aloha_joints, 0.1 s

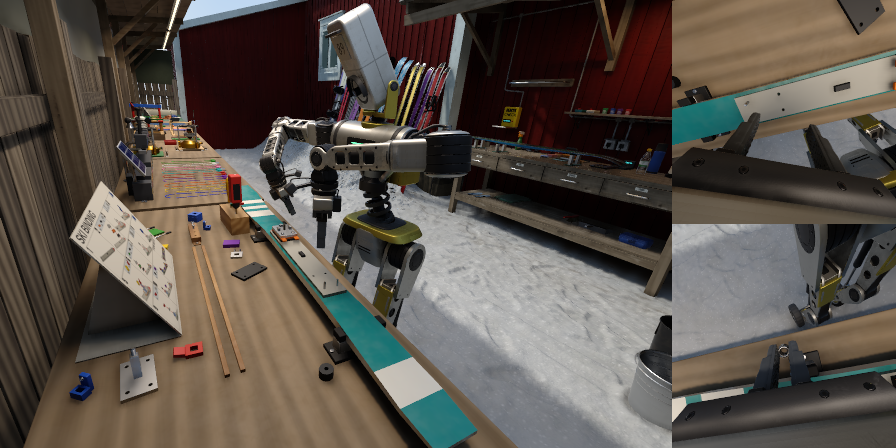R joints 82 94 -112 139 -91 82 -121, 152 -307 92, -40 11 -91, 28 96 0, 15. L joints 100 38 -103 122 -87 80 -140, 351 113 176, 1 0 -100, -68 -74 0, 65. Torso joints 459. Base. Camera 862 703 515, -64 -68 -36, -74 67 6
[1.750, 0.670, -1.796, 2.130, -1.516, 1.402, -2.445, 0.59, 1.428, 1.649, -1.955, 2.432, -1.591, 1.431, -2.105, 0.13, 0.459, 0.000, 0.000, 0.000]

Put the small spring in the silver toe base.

[1.751, 0.672, -1.796, 2.130, -1.515, 1.402, -2.446, 0.59, 1.491, 1.334, -1.893, 2.420, -1.417, 1.502, -1.971, 0.00, 0.459, 0.000, 0.000, 0.000]
